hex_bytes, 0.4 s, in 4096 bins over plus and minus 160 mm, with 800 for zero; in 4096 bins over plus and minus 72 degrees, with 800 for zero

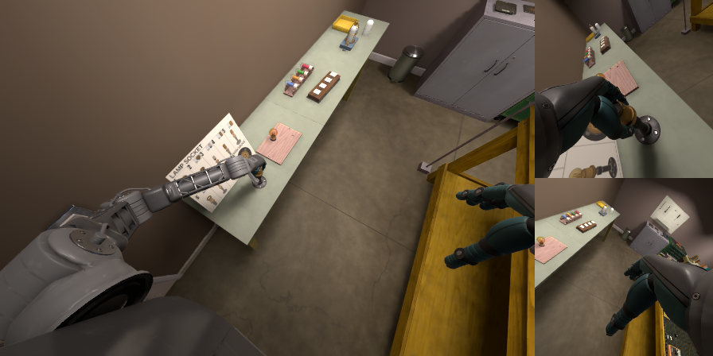R 300 280 49, 0 100 0, 57 0 82, 96, tips 15 -12 123, 21 106 124, 4 106 125, -13 107 122. L -45 764 391, -1 100 1, -53 0 -85, 38, tips 15 -21 124, 24 -74 126, 6 -74 125, -10 -40 63. Base. Camera 1747, 0 90 43, 100 0 0

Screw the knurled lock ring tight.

8008008008008008000008008008008008008008008008008008008007FA7FE80180C805BCCC208008008008008008008008008008007FF7D6800800800
